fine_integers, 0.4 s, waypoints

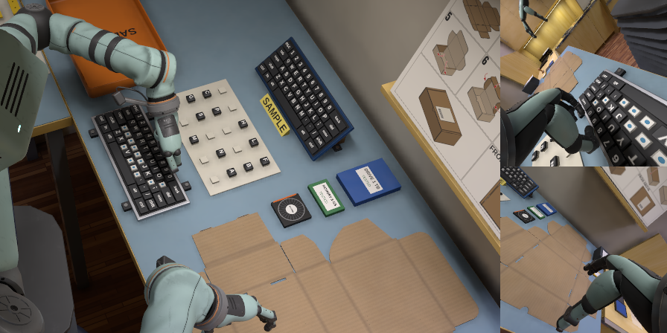R 445 -260 203, 0 0 -100, 100 0 0, 81, tips 13 -10 103, 18 89 104, 3 90 105. L 433 199 33, 1 0 -100, -18 98 0, 14, tips 14 -20 91, 15 -56 92, 6 -37 58. Base. Camera 238 -795 1393, 21 56 -80, 96 -26 7
44491,-26008,20251,-22195,-22186,27,8060,1259,-1033,10330,1784,8897,10428,338,8962,10528,43259,19854,3265,-2789,31236,-14,1392,1421,-1978,9060,1507,-5606,9174,565,-3653,5814,0,0,0

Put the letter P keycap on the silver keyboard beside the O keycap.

44513,-25991,20230,-22191,-22182,36,8060,1258,-1031,10331,1785,8896,10429,337,8961,10529,55019,31101,3213,-2793,31238,-22,1223,1401,-2146,9049,1449,-5723,9125,565,-3649,6199,-2,-10,-1
